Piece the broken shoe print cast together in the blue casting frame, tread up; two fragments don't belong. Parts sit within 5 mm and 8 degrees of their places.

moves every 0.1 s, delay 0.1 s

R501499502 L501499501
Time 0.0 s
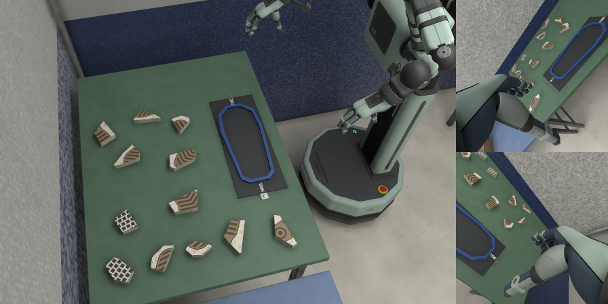C554 R524706526499600501402500480080t513490603i518589604m503590605r489590602e592660583 L586718442501600500598499521081t513510603i518411604m503411605r489410602e619651502

hold
Li501500500r500509501
Lm501500500r500536496
Li502500500m502500500r502553473
L501499502r502542457
Lr502519463
R501500501
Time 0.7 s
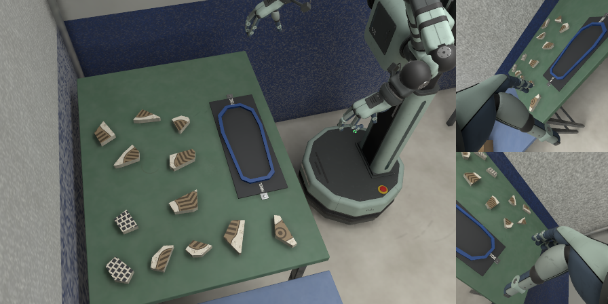C554 R524706526499600501402500480080t513490603i518589604m503590605r489590602e592660583 L586718442501600501598499521081t513510603i520411604m505411605r491464577e619651502

hold
Lr500499496
B502501499
B507504497
B515508494
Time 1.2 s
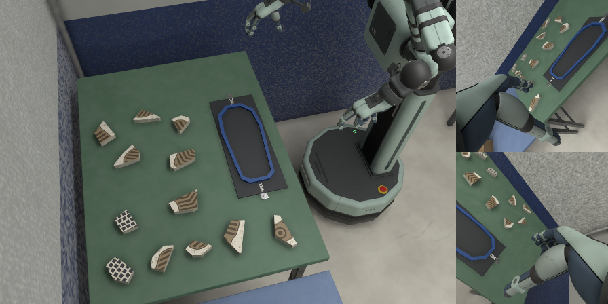C554 R523706526499600501402499480080t513490603i518589604m503590605r489590602e592660583 L586718442501600501598499521081t513511603i520411604m505411605r491466556e619651502

B523513490
B530517487
B536520484
B542523482
B546525480
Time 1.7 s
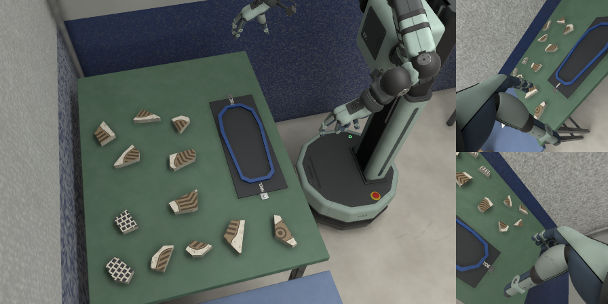C554 R511706522499600501401500484080t513490603i518589604m503590605r489590602e581660576 L570718435501600501599499517081t513511603i520411604m505411605r491466556e605651494

B551527478
B554528477
B557530475
B557531475
B558531475
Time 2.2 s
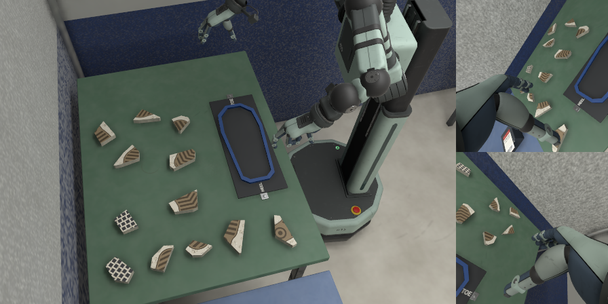C554 R484706515499600501400500492080t513490603i518589604m503590605r489590602e559660563 L535718423501600501600499509081t513511603i520411604m505411605r491466556e576651479

B556530476
B555530476
B550528478
B547525480
B543523481
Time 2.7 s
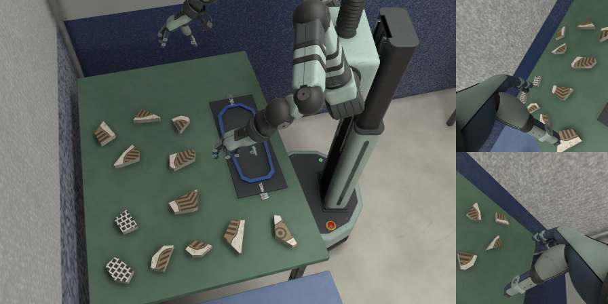C554 R454707509500600501400500501080t513490603i518589604m503590605r489590602e534660551 L497718414501600500600499500081t513511603i520411604m505411605r491466556e543651466

B536520484
B530517487
B524513490
B516509493
B509505496
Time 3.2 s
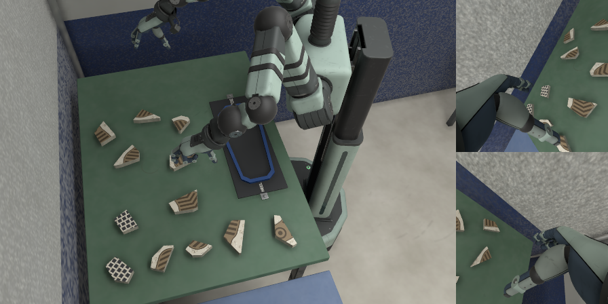C554 R436706507500600501400500506080t513490603i518589604m503590605r489590602e517659545 L473718410501600500600499494081t513511603i520411604m505411605r491466556e522651459

hold
hold
hold
hold
hold
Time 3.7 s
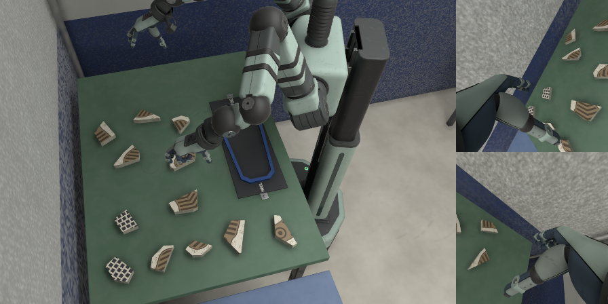C554 R434706508499600501400499507080t513490603i518589604m503590605r489590602e515659544 L471717410501600500600499494081t513511603i520411604m505411605r491466556e520651459

R504504508 L495504509500503500500t500498501i500504501m500502500
R510507517 L492509519500506500500t500495501i500508501m500505500e499501505
R516512529 L487513529500510500500t500492501m500508500e499501506
R520517538 L483517536500512501500t500493501i500505500m500510500
R522520542 L479521541500514501500t500495500i500504500m500505500
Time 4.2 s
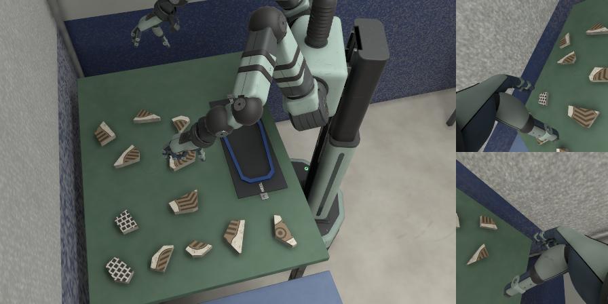C554 R437710513500600501400499507080t513490603i518589604m503590605r489590602e516657553 L467721416501600501599499485076t513505604i520419605m505416605r491466556e519652460

R523522543 L477523543500515500500t500496500m500504500e490507507
R523523544 L476524544500516500500t500493501i500504501m500503500r500500499e490508506
R524521543 L477523544500516501500t500499500i500501500m500501500r501500500e486511508
R524521543 L478523544500516501500t500497500i500501500m500502500e486510504
R524522544 L477523544500516501500t500491500i500504500m500505500r500500498e485511502
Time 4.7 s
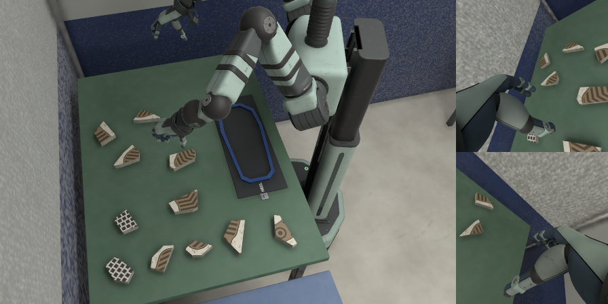C554 R448721536499600501400499507080t513490603i518589604m503590605r489590602e522657579 L454734438501600500591499458061t513497605i520424606m505423605r492466555e513656465

R524522544500500499500 L477524543501516501500t500501500i500499500m500501500r499500500e483512500
R523521542 L477524543501515500500m500498500e482513498
R520519538 L477524543500515500500r500500501e483513494
R517516532 L477524543500516501500e480517497
R513512523 L477523542500516501500
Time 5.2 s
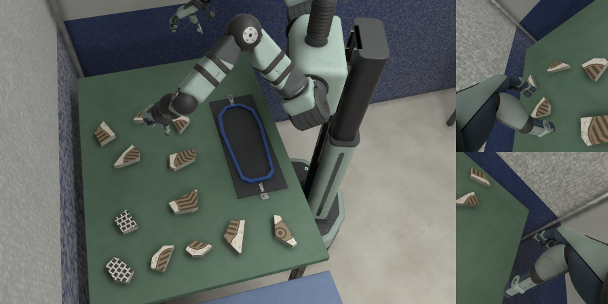C554 R460733559500600500400500506080t513490603i518589604m503590605r489590602e531664600 L441747461502600500575498434062t513498605i520423606m505423605r491466555e505662465

R509507515 L477524542500515501500
R505504507 L477525542500515501500
L477524542501516501500
L477524542501516500500
L478523539500515500500
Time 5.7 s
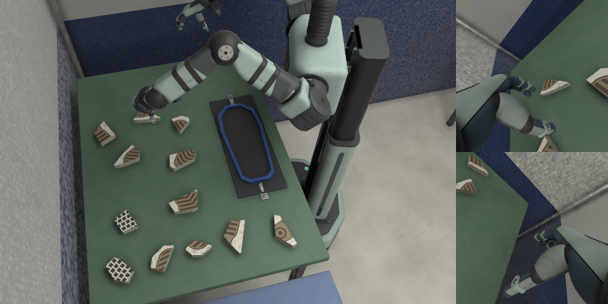C554 R463737566500600500400500506080t513490603i518589604m503590605r489590602e535668607 L428760485501600499552499415063t513498605i520423606m505423605r492466555e492677466

L481521535500513501500
L485516529500511501500
L488513523500509501500
L491509515500506501500
L496505508
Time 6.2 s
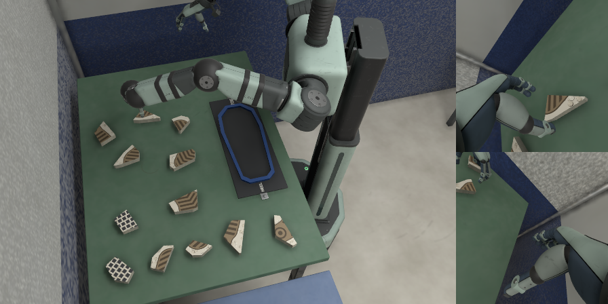C554 R463737566500600500400500506080t513490603i518589604m503590605r489590602e535668607 L418771503501600499531498405063t513498605i520423606m505423605r492466555e482698464

L500500502501501501500
hold
L502499499
L502500499500500500500
R501499499
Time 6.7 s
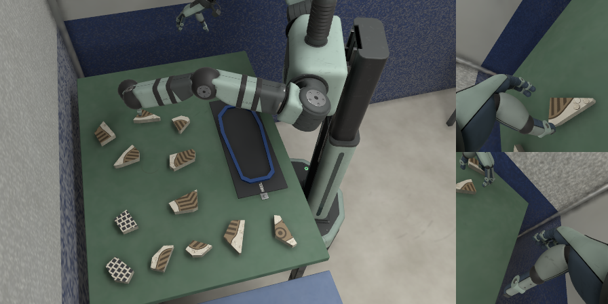C554 R463737566500600500400500506080t513490603i518589604m503590605r489590602e535668607 L416772505501600499529499404063t513498605i520423606m505423605r492466555e481703463

R502498499
hold
hold
hold
hold
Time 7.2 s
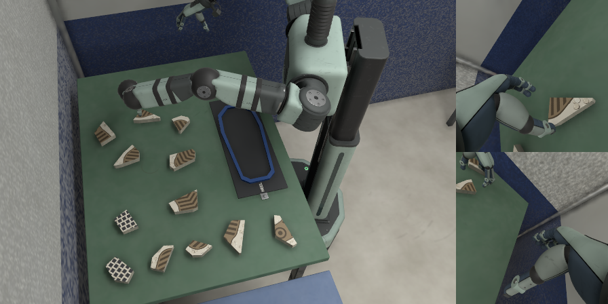C554 R464737566500600500400500506080t513490603i518589604m503590605r489590602e536667607 L416772505501600499529499404063t513498605i520423606m505423605r492466555e481703463

L505506500
L509514501500500499500
L510520501
L509522501
L506520500501500500500
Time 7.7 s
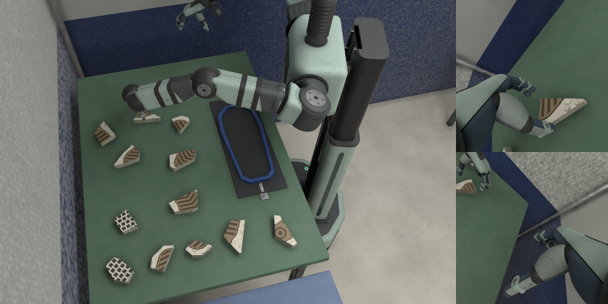C554 R464737566500600500400500506080t513490603i518589604m503590605r489590602e536667607 L419779506502600499529499404063t513498605i520423606m505423605r492466555e481704464

L503515499
L502508499
hold
hold
hold
hold
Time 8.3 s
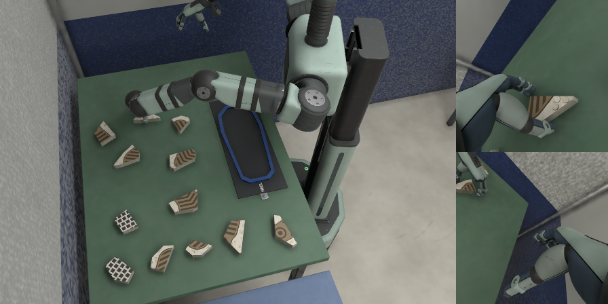C554 R464737566500600500400500506080t513490603i518589604m503590605r489590602e536667607 L420784506502600500528499404063t513498605i520423606m505423605r492466555e481707465

hold
L502498498
hold
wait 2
L502500500t500499500i500502500m500504500
L502500501t500497500i500503500m500505500
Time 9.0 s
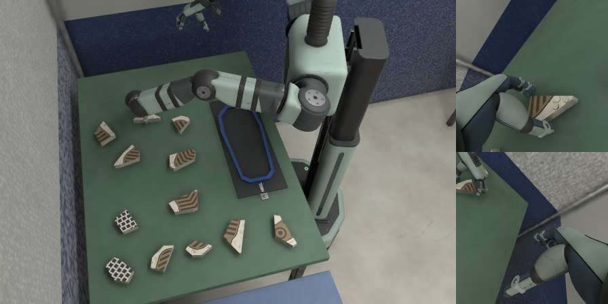C554 R464737566500600500400500506080t513490603i518589604m503590605r489590602e536667607 L420784506502600500528499404063t513498605i520423606m505423605r492466555e481707465

L502500501i500503500m500505500
Lt500497500i500503500m500505500
Lt500497500i500503500m500505500
Li500503500m500505500
Lt500497500i500503500m500505500
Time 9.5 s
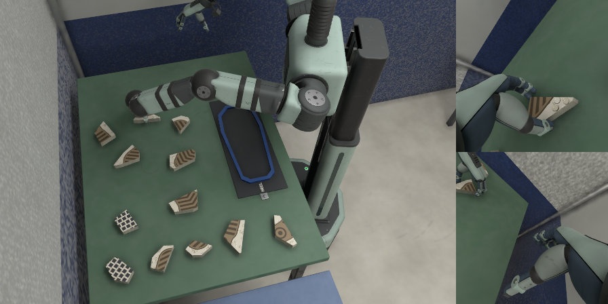C554 R464737566500600500400500506080t513490603i518589604m503590605r489590602e536667607 L420784506502600500528500404052t513494605i520428606m505431605r492466555e481707465

Li500504500m500505500
Lt500502500i500504500m500499500
Li500504500
Li500505500
Li500505500
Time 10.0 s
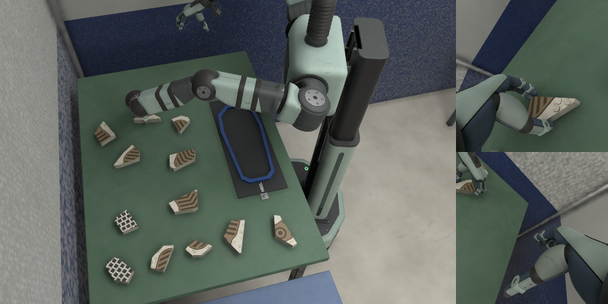C554 R464737566500600500400500506080t513490603i518589604m503590605r489590602e536667607 L420784506502600500528499404050t513495605i520433606m505432605r492466555e481707465

Lt500501500i500506500
L502498499t500502500i500506500
L502490499i500506500
L503481499500499500500i500507500
L507472497500494500500t500502500i500507500
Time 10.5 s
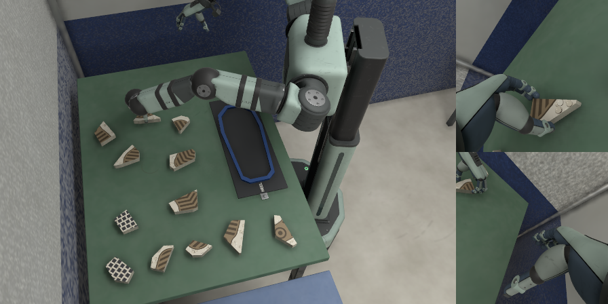C554 R463737566500600500400500506080t513490603i518589604m503590605r489590602e536667607 L420782506502600500529499404047t513497605i520442606m505432605r492466555e481706465

L512470495500486500500i500507500
R502499499 L518477492500478501500t500502500i500507500
L522488489500472500500t500502500i500507500e527454517
L525496486500469500500i500507500e526458507
L526499485500468499500t500499500i500503499m500502500e523464500
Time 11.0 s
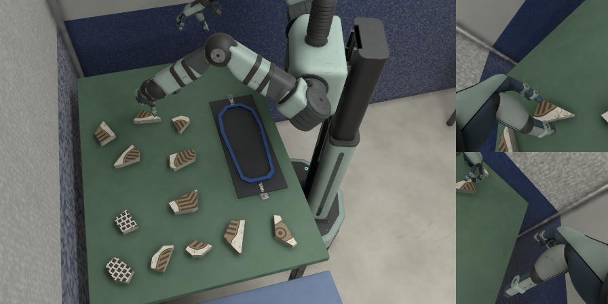C554 R464737566500600500400500506080t513490603i518589604m503590605r489590602e536667607 L428771502501600500561499421044t513499605i520453606m505432605r492466555e491683474

L526500485500468499500t500491500i499505497m500506499r500500499e521470497
L526500486499468499500t500499500i500504499m500503500r500501500e519475494
L526500486499468499500t500498499m500504500r500500501e515480493
L526499486499468500500t500498499m500504500r500500501e512485493
L526500486499468500500m500505500e507490494
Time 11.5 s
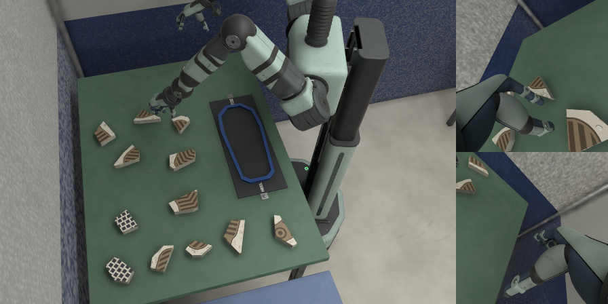C554 R464737566500600500400500506080t513490603i518589604m503590605r489590602e536668607 L442772495502600500595498469035t513495605i520458605m505437605r492466556e502667472

L526500486500468499500t500494500m500505500e506494499
L525500486500468499500t500492500m500505500e504497503
L524501486500469499500t500492500m500505500e501501504
L522501487500472499500t500493500m500505500e498503504
L520502488500475499500t500493500m500505500e499504507
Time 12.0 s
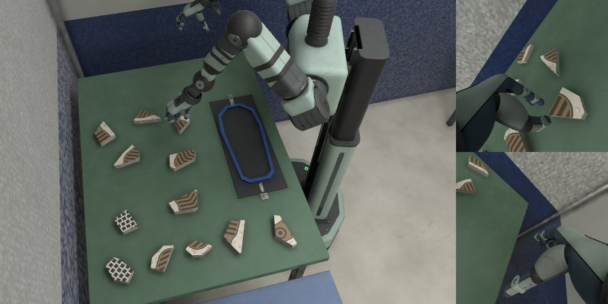C554 R464737566500600500400500506080t513490603i518589604m503590605r489590602e536668607 L455772488502600501597498526021t513486604i520459605m505445605r492466556e506664471

L514504491499482500500t500494500m500505500e498505507
L509505495499489500500t500494500m500505500e495507504
L505503497500495500500t500494500m500505500
L502501498t500494500m500505500
Lt500494500m500505500
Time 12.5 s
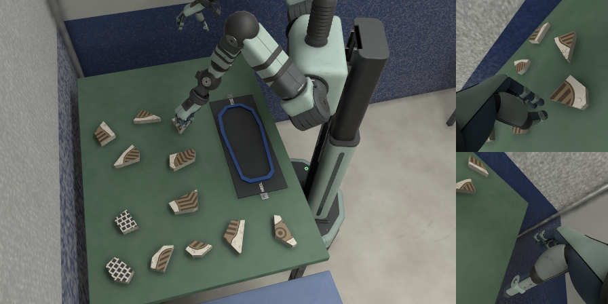C554 R463737566500600500400500506080t513490603i518589604m503590605r489590602e536668607 L460773485501600500588499548008t513477604i520459605m505453605r492466556e504666473

Lt500495500m500505500
Lt500495500
Lt500495500
L501500499t500495500
L500501499t500495500
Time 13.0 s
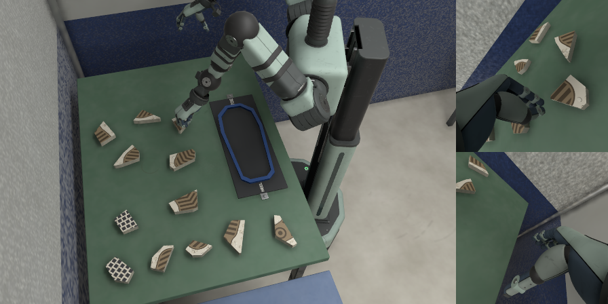C554 R464737566500600500400500506080t513490603i518589604m503590605r489590602e536668607 L460773485501600500588499547000t513469604i520459605m505458605r492466556e504666473

Lt500495500
Lt500494498i499503499m500503498r500500499
Lt501489496i498505498m500505497r500500497
Lt500497498i499502499m500502499
Lt500497499r500500497
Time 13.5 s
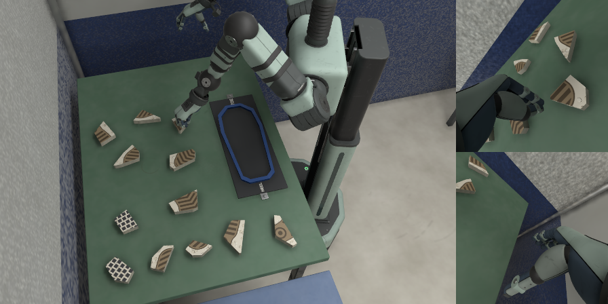C554 R464737566500600500400500506080t513490603i518589604m503590605r489590602e536668607 L459774485501600500588499547000t513465604i520459605m505459605r492466554e504666473

hold
L498497501500504500500t500503500i501496501m500495501
L494494503500509500500t500518502i503481503m501483502r500500502
L487494505500517501500t500529501i501466501m501468501r500500503
L481497507500525501500t500528500i500474500m500474500r500500503
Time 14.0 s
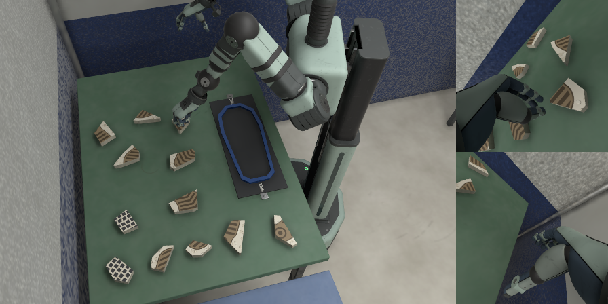C554 R464737566500600500400500506080t513490603i518589604m503590605r489590602e536668607 L457772486501600500592499539016t513475606i522447608m506448607r492466553e504665472

L476499509501530501500i498487498m499482499r500500502
L475499510501532501500i498493498m499492499
L474498510500533501500t500503499
L475499510500532501500m500498499
L476499510500532501500
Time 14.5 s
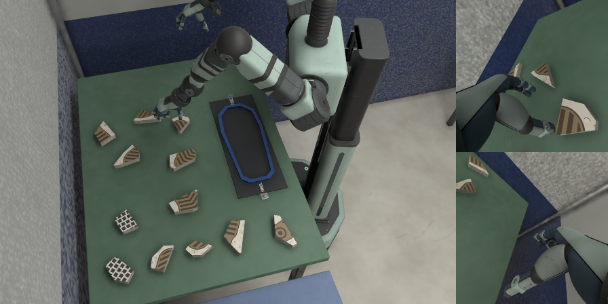C554 R463737566500600500400500506080t513490603i518589604m503590605r489590602e536668607 L444772492502600500599498483062t513498605i520423606m505424606r492466555e499666460

L476499510500533501500
L474499510500533501500
L474500510500533501500
L475500510500533501500
L476500511500533501500
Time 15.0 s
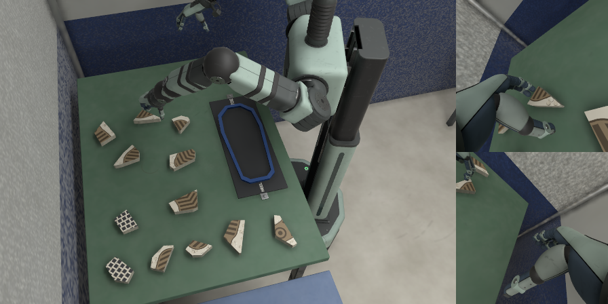C554 R464737566500600500400500506080t513490603i518589604m503590605r489590602e536668607 L431772498502600500572499430063t513498604i520423605m505423605r492466555e492675451

L478500510500530501500
L481500509500526500500
L486500506500520500500
L491500503500513501500
L496499501500507501500
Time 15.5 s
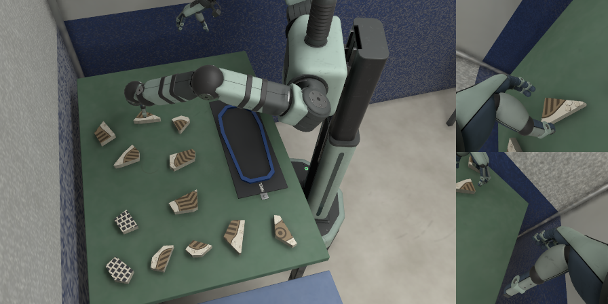C554 R463737566500600500400500506080t513490603i518589604m503590605r489590602e536668607 L420772503502600499532499405063t513498604i520423605m505423605r492466555e483691452

hold
hold
hold
L502507501
L503515503500500499500
